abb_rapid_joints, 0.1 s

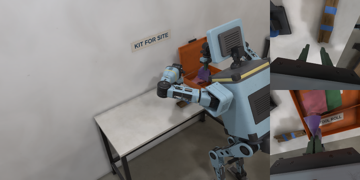R joints 128 28 -83 100 -78 100 -105, 478 -100 226, -1 0 -100, -2 -100 0, 3. L joints 128 47 -96 109 -83 90 -33, 484 221 148, 1 1 -100, -100 8 0, 37. Torso joints 400. Base. Camera -706 1155 1213, 75 -34 -56, -49 -86 -13
T_ROB_R: MoveAbsJ [127.9,27.8,-82.7,100.0,-78.0,100.4,-105.1], vmax, fine, tool0;
T_ROB_R: g_MoveTo 2.9;
T_ROB_L: MoveAbsJ [128.0,46.9,-96.0,108.8,-83.0,89.8,-32.9], vmax, fine, tool0;
T_ROB_L: g_MoveTo 37.2;
Set_torso [400.4];
Set_base [0.0,0.0,0.0];

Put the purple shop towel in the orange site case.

T_ROB_R: MoveAbsJ [127.9,27.8,-82.7,100.0,-78.0,100.4,-105.0], vmax, fine, tool0;
T_ROB_R: g_MoveTo 0.0;
T_ROB_L: MoveAbsJ [128.1,47.0,-96.0,108.9,-83.0,89.8,-32.9], vmax, fine, tool0;
Set_base [0.4,-12.4,0.0];
